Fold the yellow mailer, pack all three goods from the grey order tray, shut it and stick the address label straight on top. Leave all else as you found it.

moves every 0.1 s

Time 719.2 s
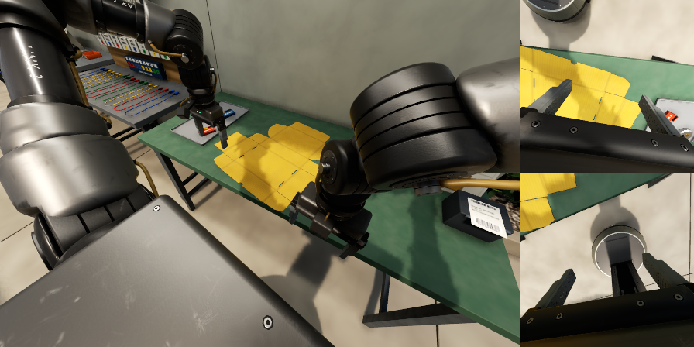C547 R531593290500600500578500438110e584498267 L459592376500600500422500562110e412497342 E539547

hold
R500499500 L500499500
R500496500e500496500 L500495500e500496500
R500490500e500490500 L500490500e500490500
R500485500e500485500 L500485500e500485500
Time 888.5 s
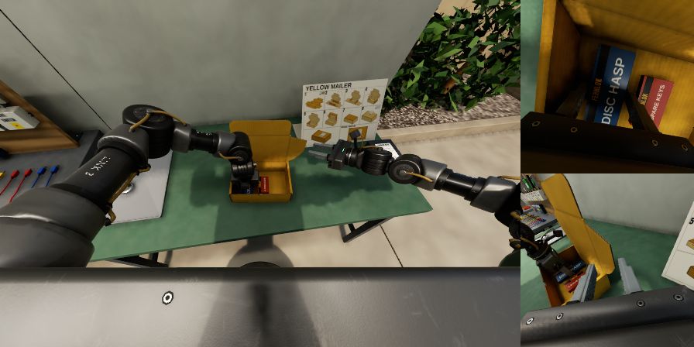C555 R550627366421531553556499583036e642580284 L485671352500597524600500502064e433571330 E500556

L500481495
L499462491500498499500
L498446492500487495500
L492447495499475491532
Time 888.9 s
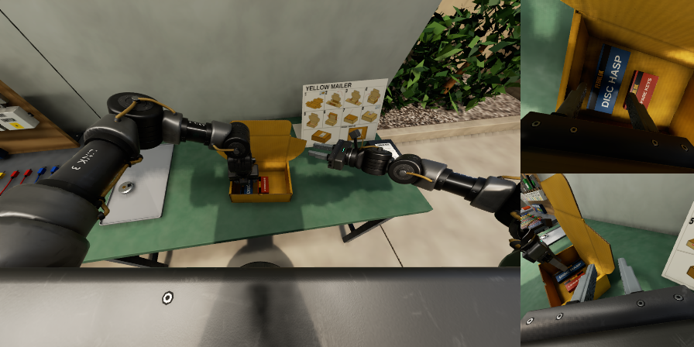C555 R550627367421531553556499583036e642580284 L484657349501597524599496511064e430565332 E500556

L476457496499466487500
L459472495499464486500e444486493
L446487493499464486500
L442494492499464486500
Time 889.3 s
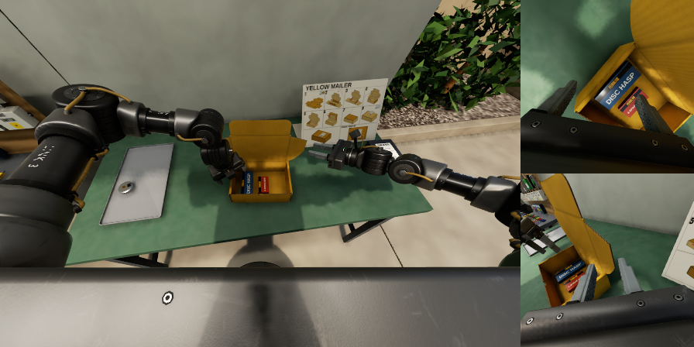C555 R550626366421531553556499583036e642580284 L469647347507596526582480554096e411558329 E500556

L442499491499465487500
L443500492499465487500
L442501493499465486500
L442501494499464486500
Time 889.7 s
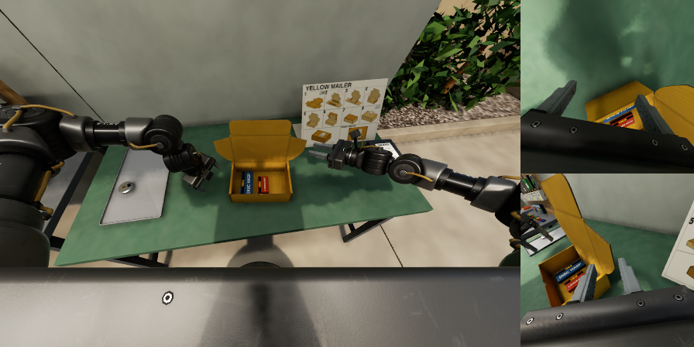C555 R550627366421531553556499583036e642580284 L448647344512595529544469584096e385562318 E500556

L441501495499464486500e439502453
L442501496499465486500e446499451
L441501497499465486500
L442501497499465487500
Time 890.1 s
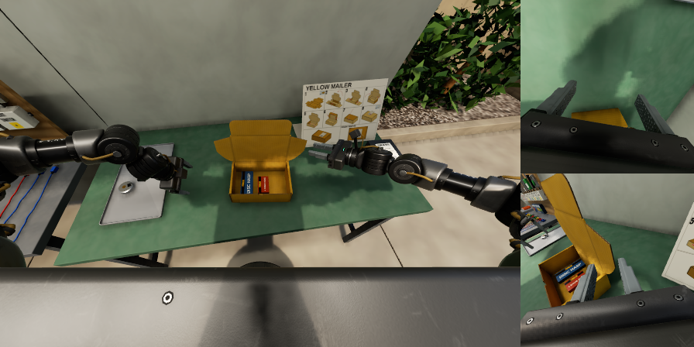C555 R550626366421531553556499583036e642580284 L426647343514593534495466594096e364562299 E500556

L441501498499465487500
L441502498499465486500
L441502498500465486500
L441501497500465486500
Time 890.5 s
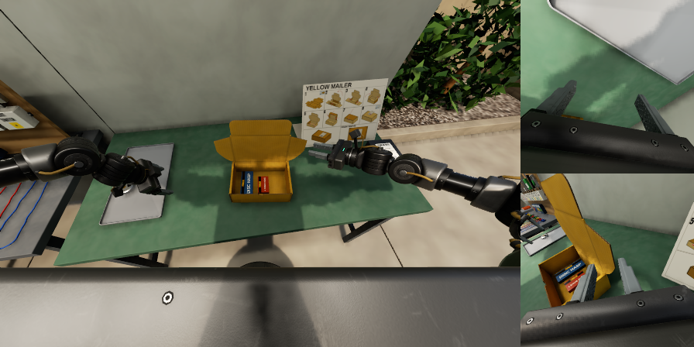C555 R550626366421531553556499583036e642580284 L403648342514591540448473581096e351561279 E500556

L441501497499465487500
L441501497499465487500
L441502498500465487500
L441502497500465487500
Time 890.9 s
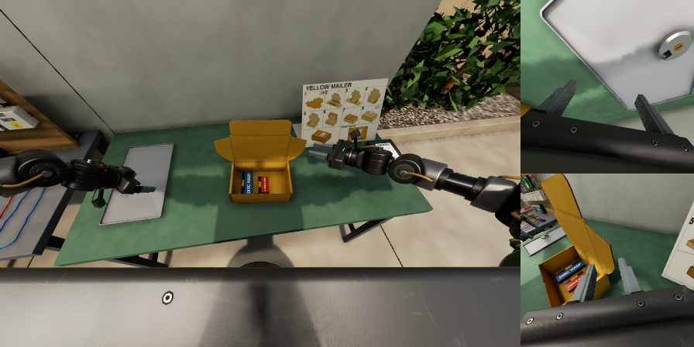C555 R550626366421531553556499583036e642580284 L381648341510589544413486548096e344559264 E500556

L440503497500465486500
L440505497499467487500
L442509497499477491500
L445512497500488496500
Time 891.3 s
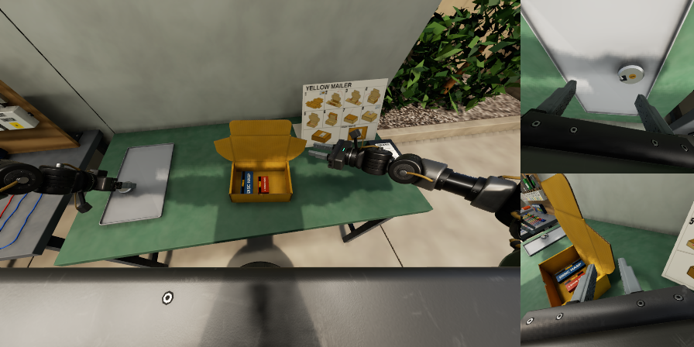C555 R550626367421531553556499583036e642580284 L358651340506588546401500513096e342557256 E500556

L456512497
L469509498
L484504500
hold
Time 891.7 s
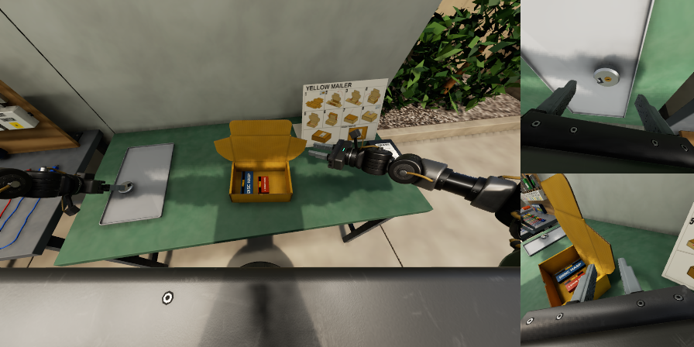C555 R550626366421531553556499583036e642580284 L348654339506588547401500511096e342558255 E500556

hold
hold
hold
L501510505500500500479e502502510
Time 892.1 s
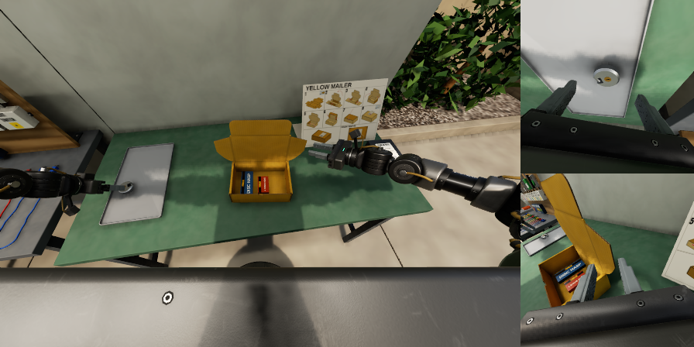C555 R550626366421531553556499583036e642580284 L348654339505588547401500511096e342558255 E500556

L502520511
L503526515
L503527515
L502527514
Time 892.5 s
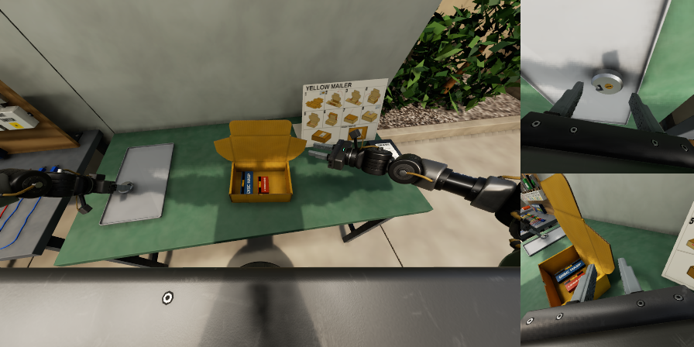C555 R550627366421531553556499583036e642580284 L349664344506588547401500512075e344562262 E500556

L502526513
L501519510
L501511506
L500504503
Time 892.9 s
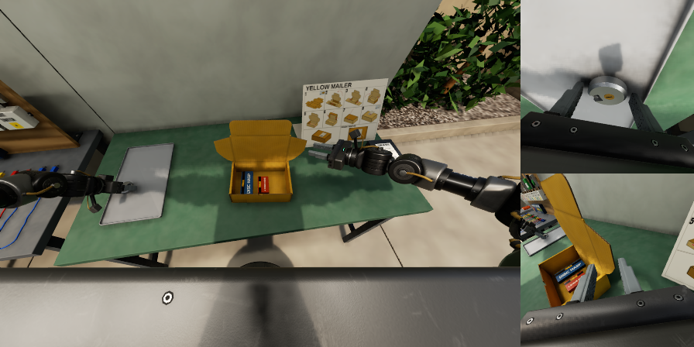C555 R550627366421531553556499583036e642580284 L349670348506588547401500512075e347567268 E500556

hold
hold
L500500500500500500460
L500500500500500500460
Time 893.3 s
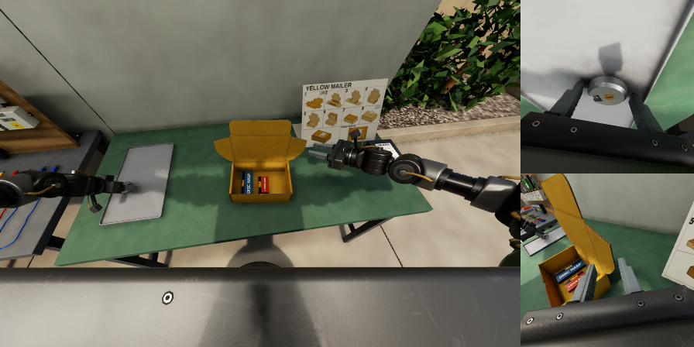C555 R550626366421531553556499583036e642580284 L349670348506588547401500511075e347568268 E500556

L500500500500500500460
L501500499500500500460
L500500499500500500460
L500500500500500500490
L500500500500500500490
L500500500500500500490
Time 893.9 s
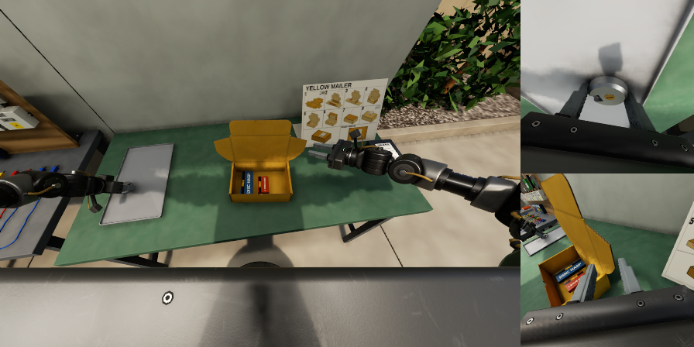C555 R550626366421531553556499583036e642580284 L349670348506588547401500511059e347568268 E500556

hold
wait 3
L500488500
L500474500
L502452501
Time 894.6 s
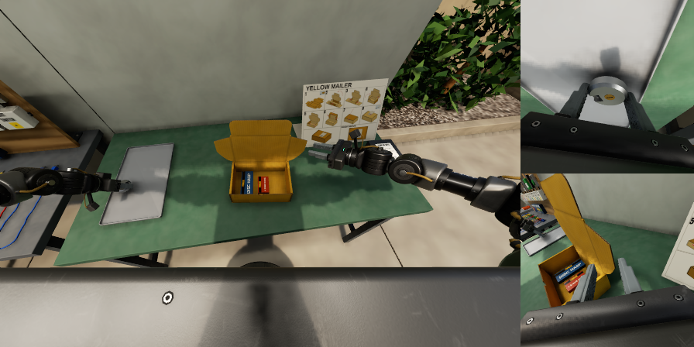C555 R550627366421531553556499583036e642580283 L349665348505588547401500511059e347565266 E500556

L509441499
L529446499500503500500
L550463498500506500500
L566482498500512500500e501495506
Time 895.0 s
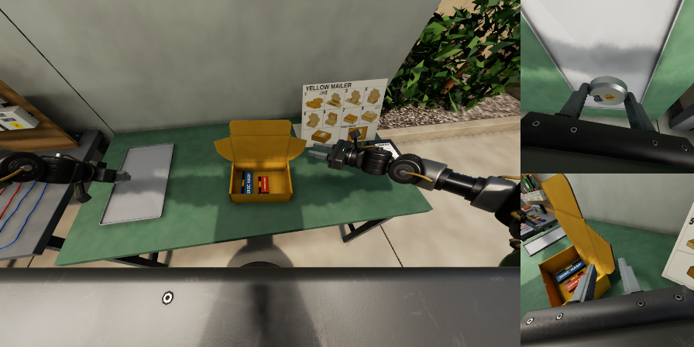C555 R550626367421531553556499583036e642580284 L361647348507588547401500516059e344558261 E500556

L573492498500517499500e504500514
L575498498500519499500e506504519
L576500497500520499500e508506524
L576500496500520500500
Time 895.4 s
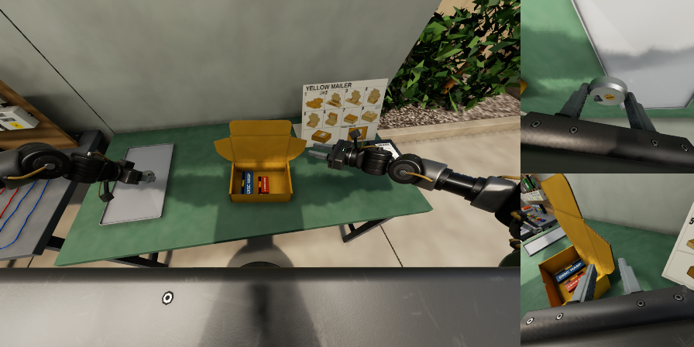C555 R550626366421531553556499583036e642580284 L390646347519588543408500540059e346559267 E500556

L575499496500520500500
L574499496500520500500
L574499496500520500500
L574499496500520500500e525509543
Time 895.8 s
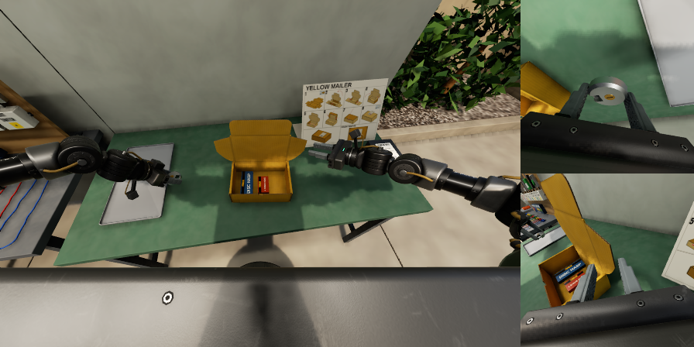C555 R550626366421531553556499583036e642580284 L418646345529588537422500562059e351562280 E500556

L574499496500520499500e529507545
L573499497500519499500
L573500499500520500500
L573500501500520500500
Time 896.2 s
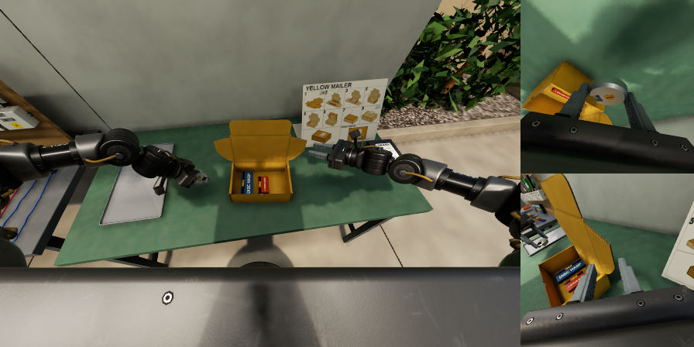C555 R550626366421531553556499583036e642580284 L445646344538588528440500580059e363566297 E500556

L573501503500520500500
L573501505500519500500e553505545
L572501508500519500500e558503543
L572501508500519500500e561502539
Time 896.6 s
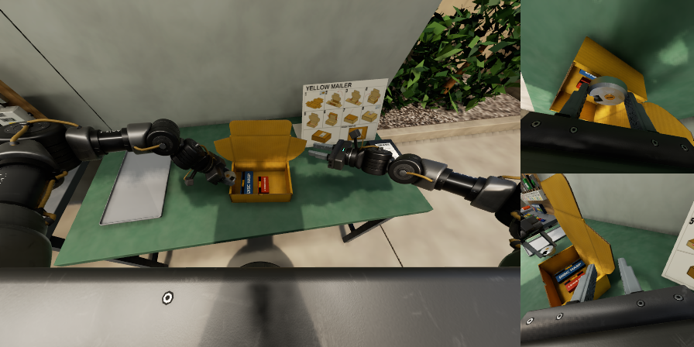C555 R550626366421531553556499583036e642580284 L473647347544588517463500593059e383568315 E500556

L572501508500520500500e564503534
L572501508500520500500e566502529
L571500508501519500500e569500525
L571501508501517499500e570499520
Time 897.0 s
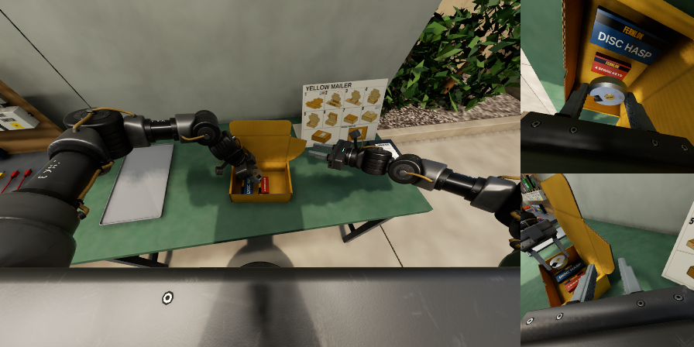C555 R550627366421531553556499583036e642580284 L500648350546588506488500599059e408570326 E500556

L568501508501514500500
L556500507500509500500
L538500504
L518500502
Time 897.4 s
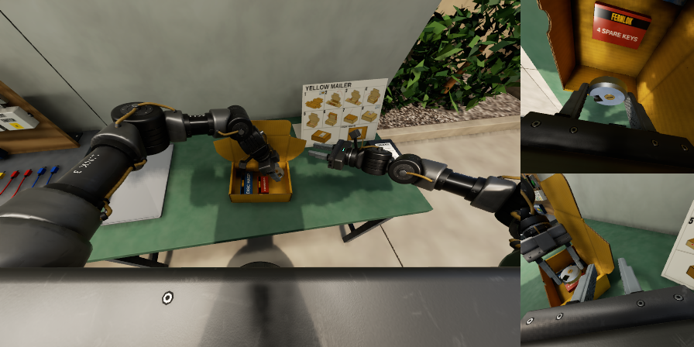C555 R550627366421531553556500583036e642580284 L519649352547588500499500600059e430569330 E500556

L506500500
hold
hold
hold
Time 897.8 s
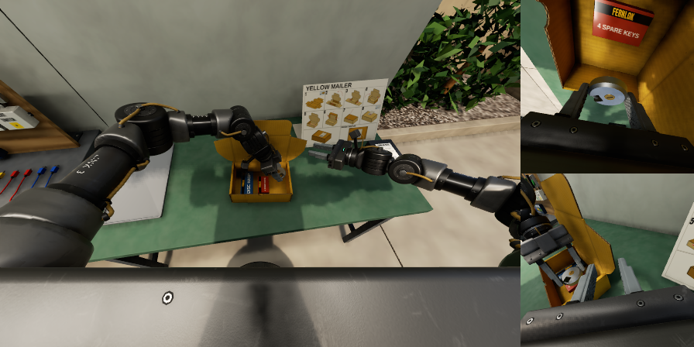C555 R550627366421531553556499583036e642580284 L520649352547588501498500600059e433570331 E500556

L499517500
L499534500
L498548499
L500545500
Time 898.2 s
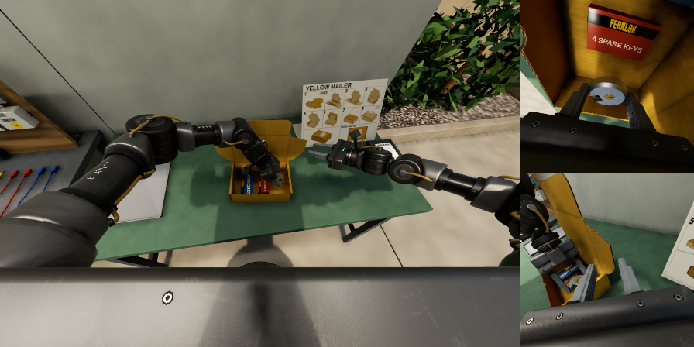C555 R550627366421531553556499583036e642580284 L520661352547588500498500600059e435576329 E500556

L500535500
L500522500
L500511500
L500506500500500500510
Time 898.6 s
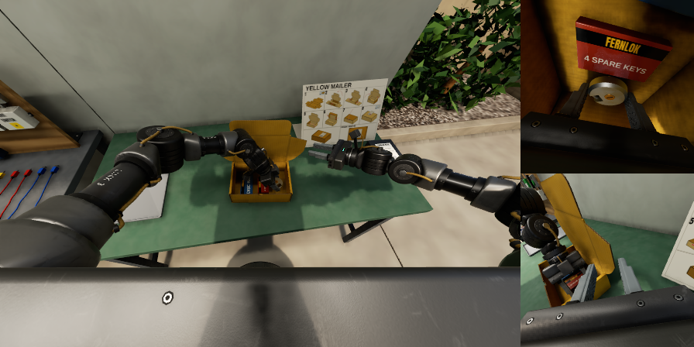C555 R550627366421531553556499583036e642580284 L520670352547588501498500600059e437583327 E500556

L500503500
hold
hold
hold
hold
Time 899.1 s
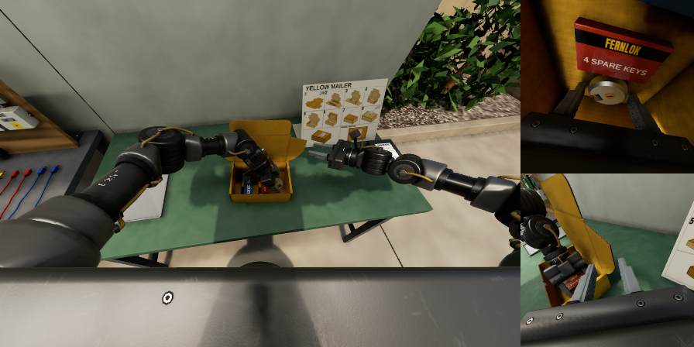C555 R550627366421531553556499583036e642580284 L520670352547588501498500600069e437583326 E500556

L490483500e485486505
L482464499501500499500e471474509
L480444500501498497500e460468509
L482439497502496494467e455472504
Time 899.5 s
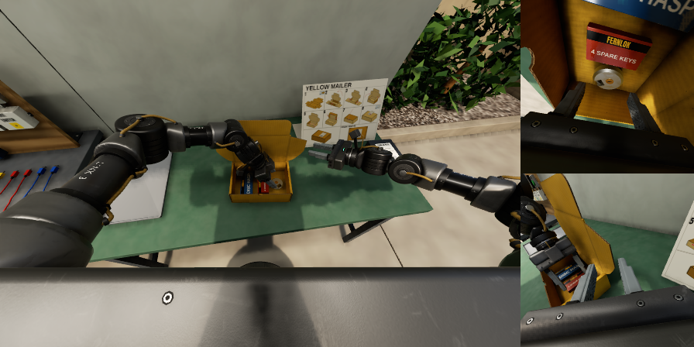C555 R550626366421531553556499583036e642580284 L515656352549587502497499600069e428576329 E500556

L469449495503492489500e436485494
L452465492504489485500e415501479
L436480489505487483500
L432486488505487482500
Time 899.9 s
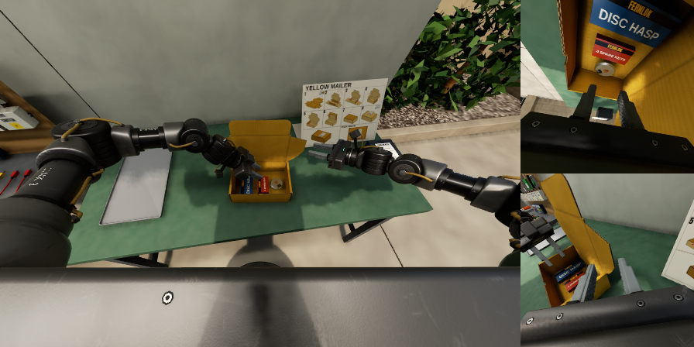C555 R550627366421531553556500583036e642580284 L500644349561578513484495599036e400574322 E500556

L431489488506487481500
L432489488506487481500
L431489489506486482500e427506428
L431487494505486482500
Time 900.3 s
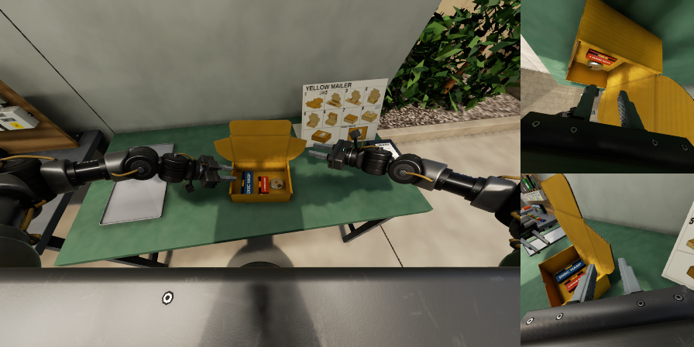C555 R550627367421531553556499583036e642580284 L471639345574559533464494593036e369579298 E500556

L435482509506487481500
L442475526506487481500
L454470545506487482500
L468470555505487483500
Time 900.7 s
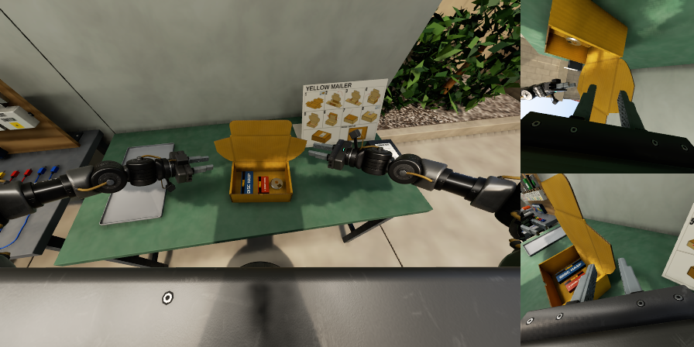C555 R550626367421531553556499583036e642580284 L451629356579538549448498585036e356578281 E500556

L488481548504491489500
L504494532
L509501515501499499500
L505501506
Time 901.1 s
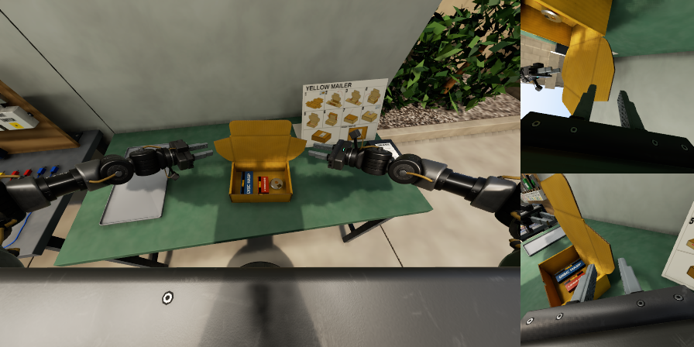C555 R550627366421531553556499583036e642580284 L451626367578531554443500582036e358580284 E500556

hold
hold
hold
R489504509 L511504508e508503511
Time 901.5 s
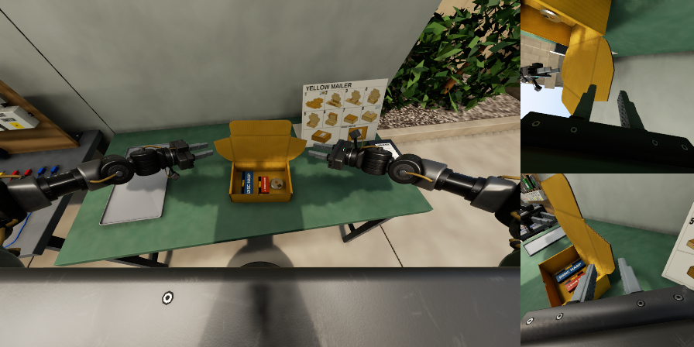C555 R550627367421531553556499583036e642580284 L451627367578531555443500582036e359581284 E500556

R478509518 L521508516e517509520
R470512524 L529511522e523512526
R472512523500499500472 L526512521500500500472
R481507507 L519507506
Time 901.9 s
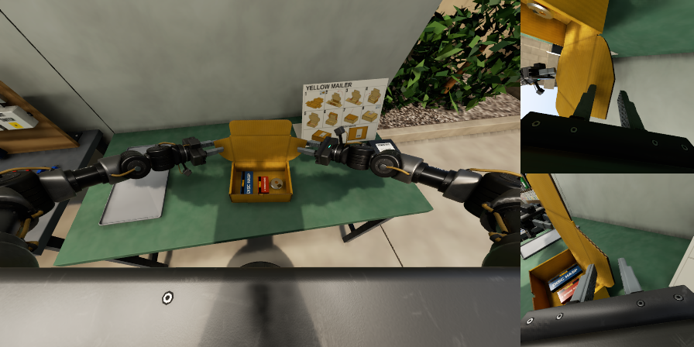C556 R540631374421531552555500584036e634585291 L461630374578531554443500582036e366584292 E500556

R490502490500500500500 L511503489
R494500478 L507499478500500500500
R491499476500502500500 L509499477500498500500
R490500485501514500500e502511489 L509500485500486500500
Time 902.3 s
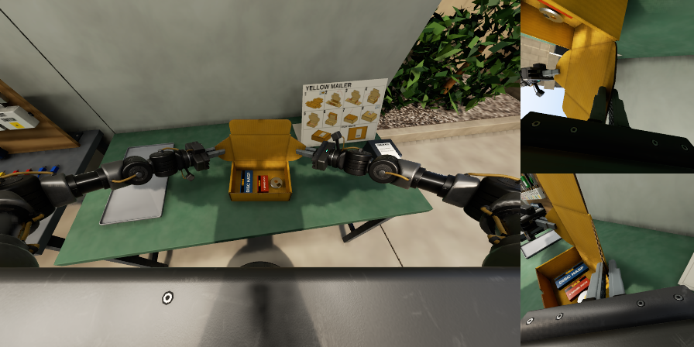C555 R537631368422531554557499582007e635587291 L464630368577531556441500581007e366586291 E500556

R489500490501528500500e494523488 L511500490500472500500
R488499491501537501500 L511499491501463500500
R489498491500539501500 L511498491501461499500
R489499493500537501500 L511499492500463499500
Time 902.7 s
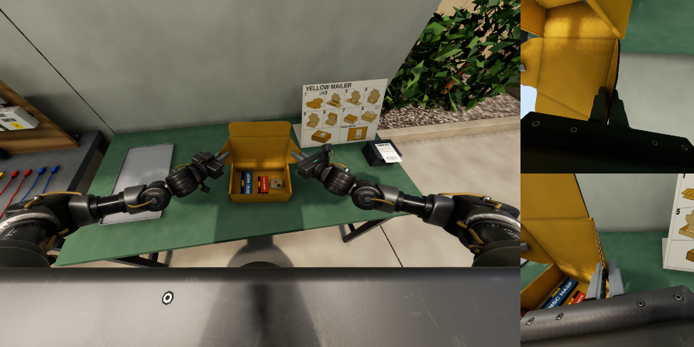C555 R534631366448530580584499554006e629600287 L467630365550530581415499553007e372600287 E500556

R490499495500534501500e429579481 L511500495500467499500e575580483
R490501496500532501500e403587470 L511500497499468499500e600585472
R491502497499532501500e382579468 L510502498499467499500e622577470
R493504497499531500500e378557472 L509503496499469500500e623554473
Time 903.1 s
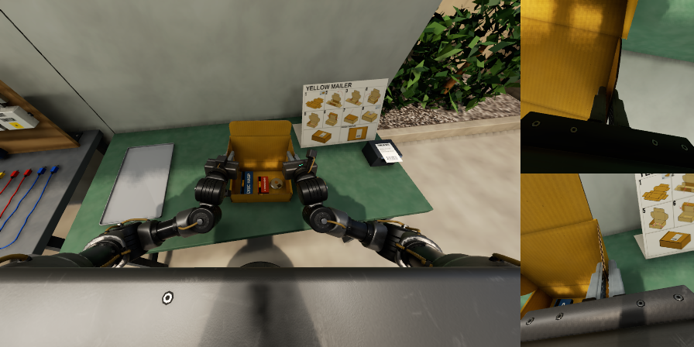C555 R529630364489530595599500512007e598628278 L471630364509530595400501509007e405628279 E500556

R495504496499522499500e413531482 L506504496499479501500e586529482
R498504498499511499500e456512491
hold
hold
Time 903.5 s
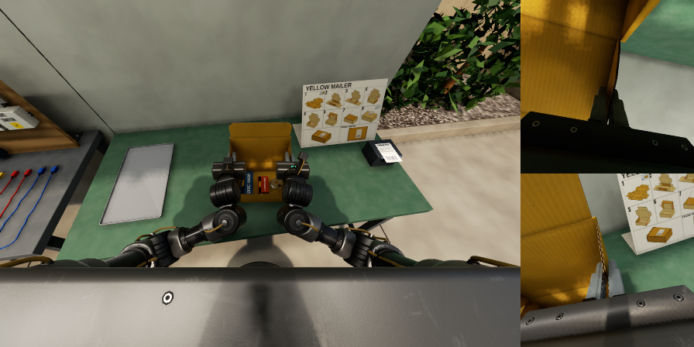C555 R529631364502531595600499498006e577636274 L472631363496531595400500496007e426635274 E500556

hold
R500500500500501500497 L501500500500499500497
hold
R500500500500500500500
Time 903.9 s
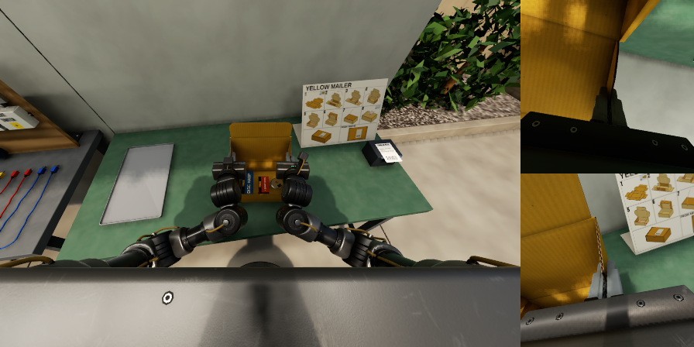C555 R529631364503531595600500497003e576636273 L472631363495531595400500495003e427636274 E500556

hold
hold
R499503496503500500500e502503491 L501503496502501500500e496503492
R499507490507500500507e504508478 L501507490507501500500e494508479
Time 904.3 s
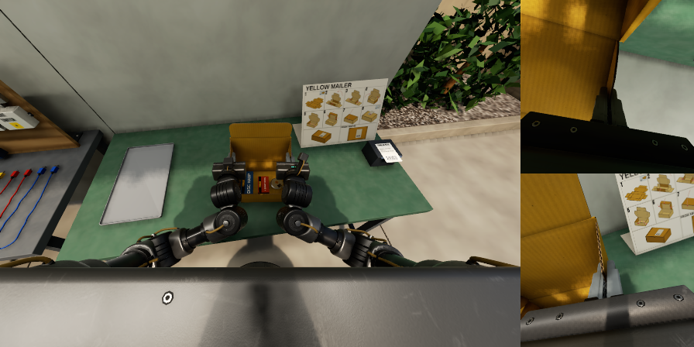C555 R529631363503528596600500497003e576636273 L472631362495529596400500495003e426636273 E500556

R500512483511500499500e506511465 L501513484511501501500e492511466
R500517479512499499500e506511460 L501518480512500501507e493512460
R500521480512499499500e507509463 L501522480511500501500e496510460
R499525481511499499500 L501525482510500501500e499509462
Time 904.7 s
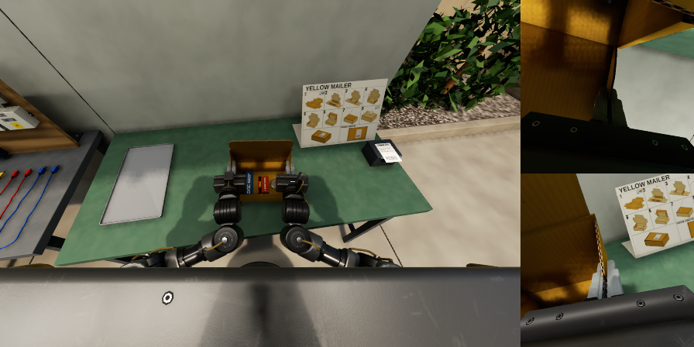C555 R529637356503511599600500497003e579640260 L472636356495511599400501495003e424640261 E500556

R499526484509500499500 L501527484509501501500e499506469
R499527487507500499500 L501527488507501501500
R499521492505500499500 L501521492505501501500
R499512496 L501513497502500501519
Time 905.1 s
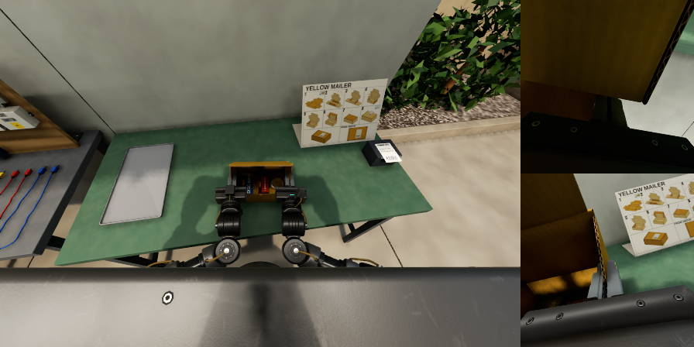C555 R529644351503501600600501497004e580641253 L473644351496501600400501496010e423641252 E500556

hold
hold
hold
hold
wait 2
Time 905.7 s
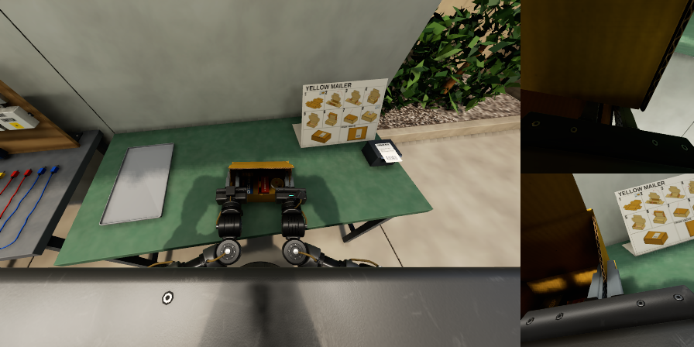C555 R529645351503501600600501497003e580641253 L473645351495502600400500495022e424642251 E500556

L500500497
L500500484
L501500468
L502500458e501503461
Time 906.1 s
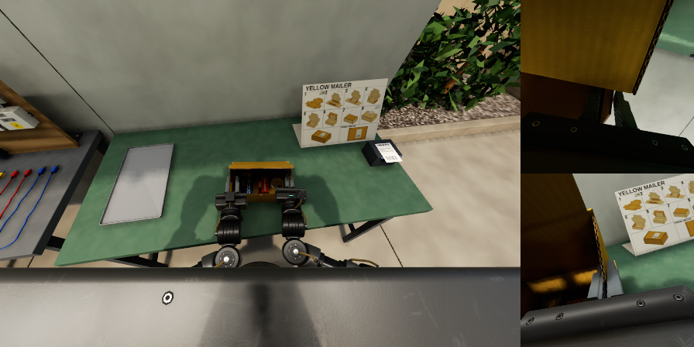C555 R529645351503501600600501497003e580641253 L473645343496502600400500496022e423642247 E500556

L498498458499501501540e496501458
L480491468496506504540e462494470
L460482482493514507540
L453470497488523511536
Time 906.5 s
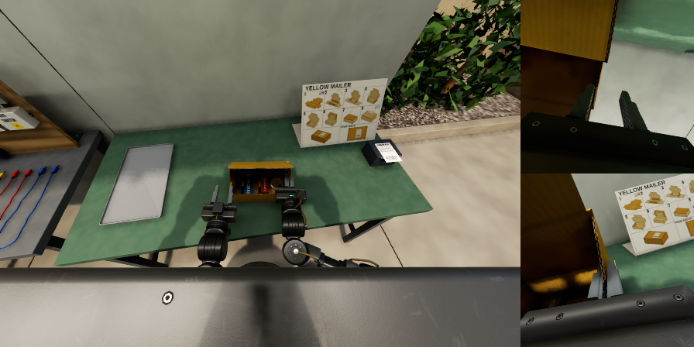C555 R528645351502501600600501498003e579641253 L464641332506508599400495507049e410640235 E500556

L461461506485529514500
L478458511485528515500
R501502501500500499500 L491461513487525513500
L500464514489522511500e435427563
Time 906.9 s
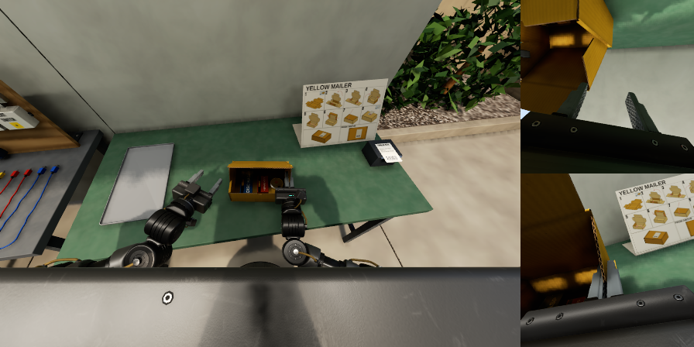C555 R528645351502501600600500498003e580641253 L457625336537529588411483543064e375620251 E500556

L500467514490519510500e442417560
L499471513491517510500e454413555
L497473512491516509500e466413551
L497476511490516509500e479423545
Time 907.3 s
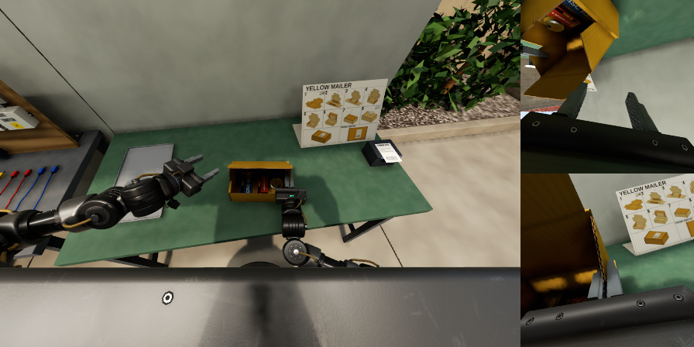C555 R529645351502501600600500498003e580641253 L457614340550543575425478563064e357591272 E500556

L500476513489517509500e493435544
L508477516488518511500e508444551
L517477519487520512500
L529480520485523513500
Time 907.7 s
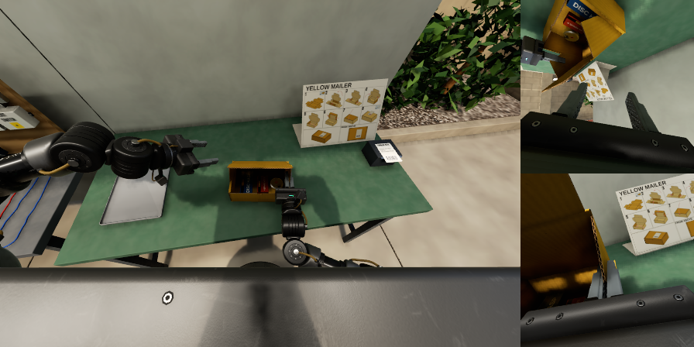C555 R529645351502501600600500498003e580641253 L460606345559557557443479579064e358569290 E500556

L544489520483528515500
L557497519482531517500
L563502517481533518500
L563506510484528516500
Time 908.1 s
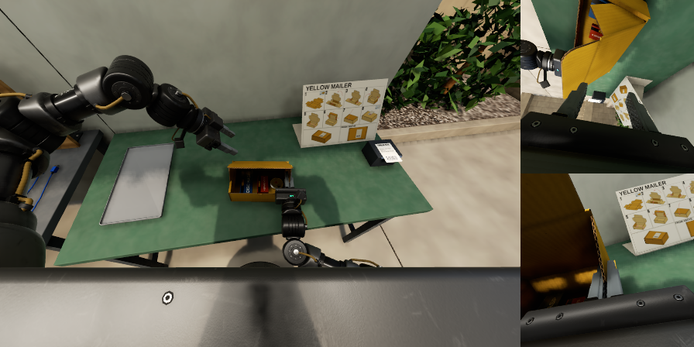C555 R529645351502501600600500498003e580641253 L482604352558580513486494599064e382557316 E500556

L561515499489519510500e576484542
L551522490495508505500e553500523
L536522486e533510512
L521518487
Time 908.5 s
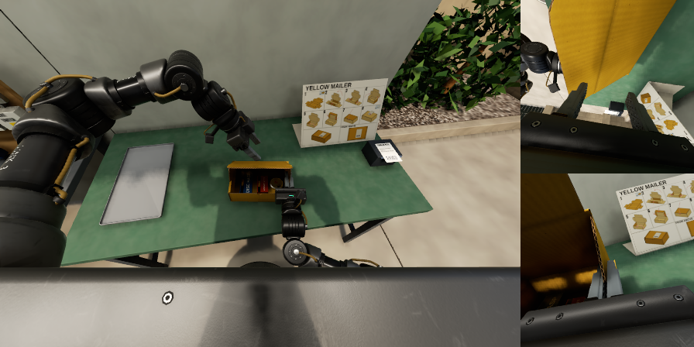C555 R528645351502501600600500498003e580641253 L500611349553585501498500600064e405555328 E500556

L509520487
L502522489
L500523490e498524496
L500524490
